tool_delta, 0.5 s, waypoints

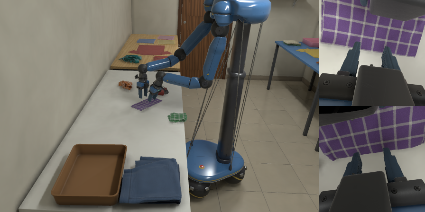R -113 892 1927, 0 100 0, -65 0 -76, 45. L -42 889 1866, -29 93 25, 65 0 76, 45. Base. Camera 950, 1 45 89, 100 -2 0

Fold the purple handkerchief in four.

R500502544500500497507 L493500545501500498507 B500500500
